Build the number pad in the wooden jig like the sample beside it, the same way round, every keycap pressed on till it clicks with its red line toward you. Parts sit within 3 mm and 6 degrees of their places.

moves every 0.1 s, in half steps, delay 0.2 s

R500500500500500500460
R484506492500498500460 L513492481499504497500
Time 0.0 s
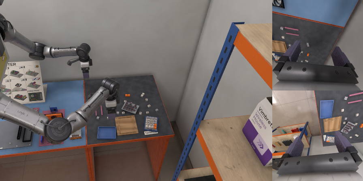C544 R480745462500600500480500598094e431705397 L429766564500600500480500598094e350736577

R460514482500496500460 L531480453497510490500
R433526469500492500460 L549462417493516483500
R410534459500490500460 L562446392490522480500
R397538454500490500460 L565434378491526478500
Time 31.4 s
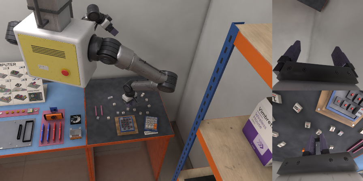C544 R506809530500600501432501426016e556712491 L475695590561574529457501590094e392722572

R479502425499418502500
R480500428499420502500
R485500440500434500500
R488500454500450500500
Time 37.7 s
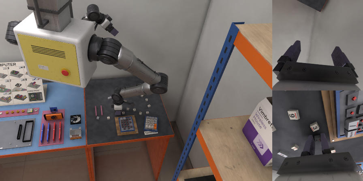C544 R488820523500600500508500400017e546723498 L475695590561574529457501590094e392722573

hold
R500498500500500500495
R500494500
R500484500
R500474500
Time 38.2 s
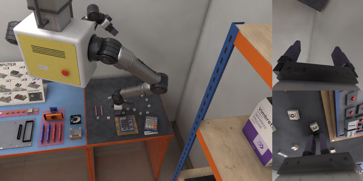C544 R488820522500600500507500400016e546723498 L475695590561574529457501590094e392722572

R510462491500498500500
R525452475500496500500e537460485
R546458457500492500500
R562478443500488500500
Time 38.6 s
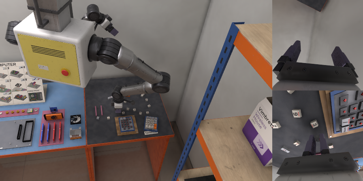C544 R489814521500600500508500400016e549720497 L475695590561574529457501590094e392722572

R560494440500486500500
R549500449500488500500
R534502467
R520506479498496499500
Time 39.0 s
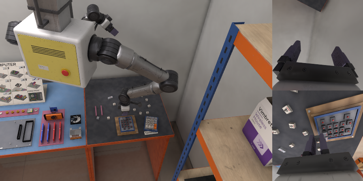C544 R500809510500600500516500401016e557710490 L475695590561574529457501590094e392722573

R510508491
hold
hold
R500500500
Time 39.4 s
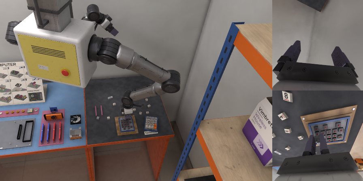C544 R504810507500600500519500402016e559707486 L475695590561574529457501590094e392722573

hold
R500504500
R500514500
R500518500
R500514500
R500508500
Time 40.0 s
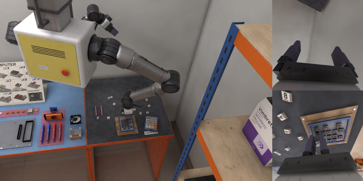C544 R504812507500600500519500402016e559709487 L475695590561574529457501590094e392722573

R500506500
R500504500502500501510
R500502500502500501506
R500500500500500500500
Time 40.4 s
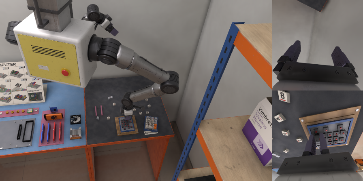C544 R504814507500600500519500402016e558710487 L475695590561574529457501590094e392722573

hold
R500500500
hold
R500496500
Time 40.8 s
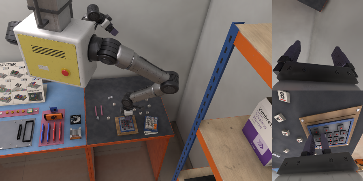C544 R504814507500600500519500402026e558710487 L475695590561574529457501590094e392722573

R500492500
R500490500500500500479
hold
hold
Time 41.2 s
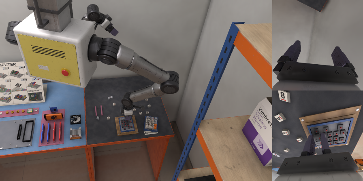C544 R504813507500600500519500402017e559709487 L475695590561574529457501590094e392722573

hold
R500504500
R500512500
R500518500
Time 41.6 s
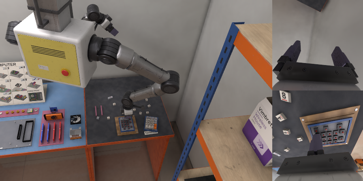C544 R504812507500600500519500402000e559709487 L475695590561574529457501590094e392722573

R500522500
R500522500
hold
hold
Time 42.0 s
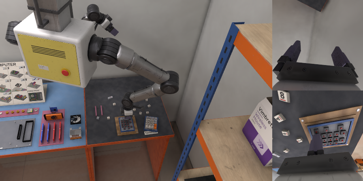C544 R504814507500600500519500402000e558710487 L475695590561574529457501590094e392722572

hold
hold
R500500500
R498482499501504498525
R481476500500520500500
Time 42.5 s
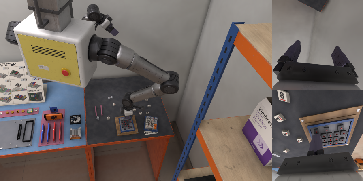C544 R504814507499600500519500402000e558710487 L475695590561574529457501590094e392722572

R464482500500540500500
R441494501500562500500
R426498500500578500500
R422500499500584500500e461552491
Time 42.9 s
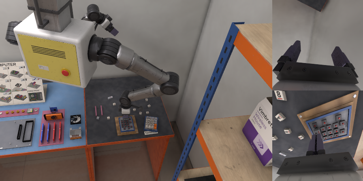C544 R499810507500600500500500400007e558710485 L475695590561574529457501590094e392722573

R422500501500584500500
R423500503500584500500
R422500501500584500500
R422500499500584500500
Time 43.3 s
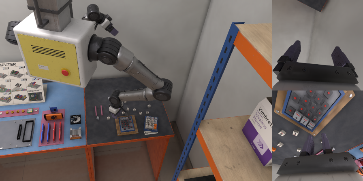C544 R481810507500600500437500422025e548724482 L475695590561574529457501590094e392722572

R422502499500584500500
R423508501500584500500
R425516502500582500500e427552471
R436520502500570500500
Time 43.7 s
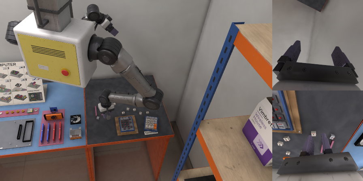C544 R465811507500600500404500471025e534735475 L475695590561574529457501590094e392722572

R451522500500552500500
R473518499500532500500
R487512500500518500500
R496506501
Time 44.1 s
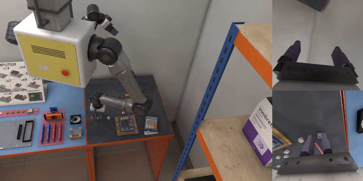C544 R455815507500600500400500509025e524742471 L475695590561574529457501590094e392722573

hold
R500500500
hold
R500502500
R500514500500498500500
R499524502
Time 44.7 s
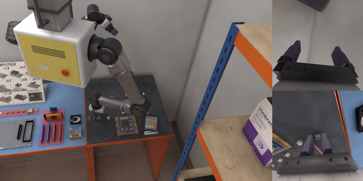C544 R454816507500600500401500514025e522743470 L475695590561574529457501590094e392722573

R499522502502498501500
R500514500500498500487
hold
R500502500500500500500
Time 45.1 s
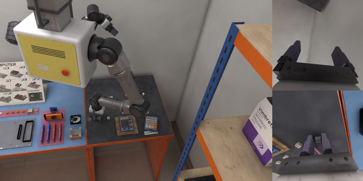C544 R454819507500600500401500513025e521743470 L475695590561574529457501590094e392722573

hold
R500500500
hold
hold
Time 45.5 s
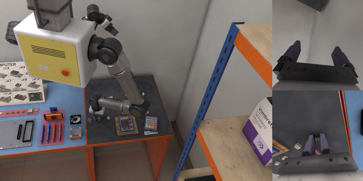C544 R454820507500600500401500512016e520744470 L475695590561574529457501590094e392722573

R500496500500500500495
R500488500
R500478500
R502468501500496500500
R521456501500480500500
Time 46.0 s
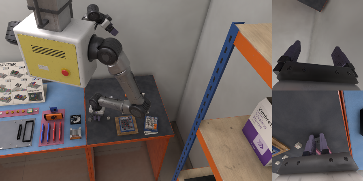C544 R454819507500600500401500512016e521743470 L475695590561574529457501590094e392722573

R544452500500460500500e560466522
R570466500500438500500e578454533
R582488502500424500500e580446538
R586500502500418500500
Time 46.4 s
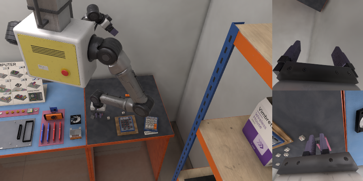C544 R458811507500600500400500498016e527740472 L475695590561574529457501590094e392722572

R589500501500418500500
R589500501500418500500
R589500501500416500500
R589502501500416500500
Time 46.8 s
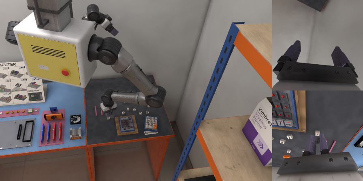C544 R478809507500600500421500439016e547725480 L475695590561574529457501590094e392722572

R589500501500416500500
R588500502501418498500
R584500501501420498500e537442517
R571500501500430500500
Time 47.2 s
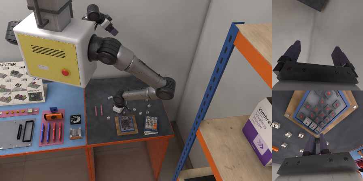C544 R494809508500600500462500407016e555715482 L475695590561574529457501590094e392722572

R554500502500446500500
R534504501500468500500
R517508499500484500500
R506506500500492500500
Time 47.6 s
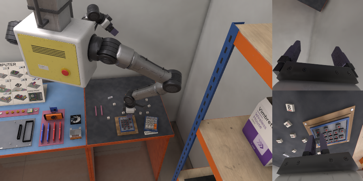C544 R509809508500600500511500401016e561705485 L475695590561574529457501590094e392722572

hold
hold
R500510500
R500520500
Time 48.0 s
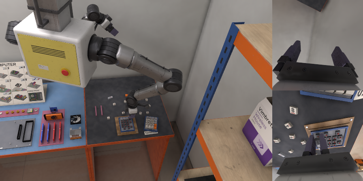C544 R511810508500600500519500402016e561704485 L475695590561574529457501590094e392722572

R500520500
R499512502
R502506501
R500504500500500500510
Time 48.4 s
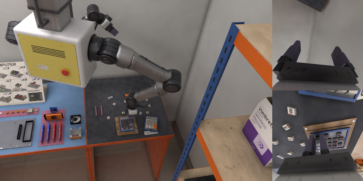C544 R511813508500600500519500402016e560706485 L475695590561574529457501590094e392722572

R500502500500500500506
hold
hold
hold
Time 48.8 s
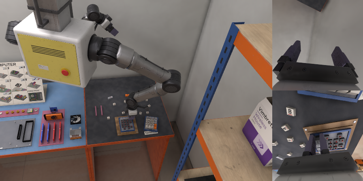C544 R511814508500600500519500402016e560706486 L475695590561574529457501590094e392722572

hold
R498498499
R494492498
R490488499
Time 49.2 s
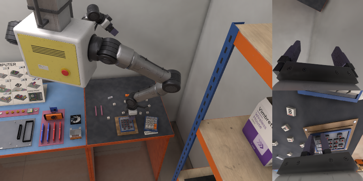C544 R511814508500600500519500402022e560706486 L475695590561574529457501590094e392722572

R492490499
hold
hold
R500500500500500500479
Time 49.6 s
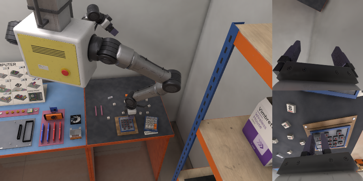C544 R510812508500600500519500402022e560706485 L475695590561574529457501590094e392722572

hold
hold
hold
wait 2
R500502500
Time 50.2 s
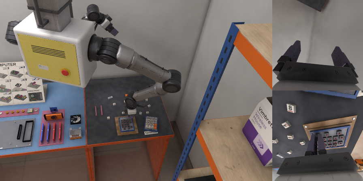C544 R510812508500600500519500402002e560706485 L475695590561574529457501590094e392722572

R500508500
R500516500
R500520500
R500522500
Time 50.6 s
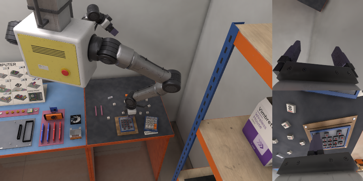C544 R510813508500600500519500402000e560706485 L475695590561574529457501590094e392722572

R500522500
hold
hold
hold
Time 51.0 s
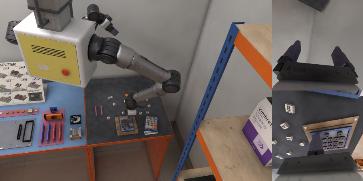C544 R510814508499600500519500402000e559707486 L475695590561574529457501590094e392722572

R500500500
R497482503499500497525
R485476518501496498500
R469482540500492500500
R450494561500488500500
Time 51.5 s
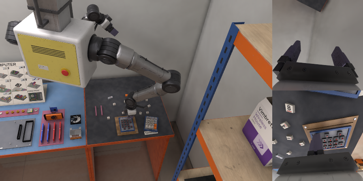C544 R509813508500600500519500402000e560706486 L475695590561574529457501590094e392722572

R434498575500486500500
R432498581500484500500
R432500581500484500500
R433504579500484500500e455532576
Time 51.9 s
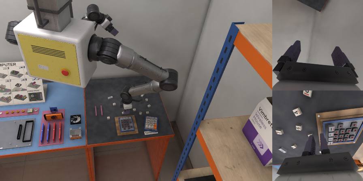C544 R500810519500600500527500404022e556711494 L475695590561574529457501590094e392722572

R434510577500486500500
R444518565500488500500
R458524549500490500500
R475522530
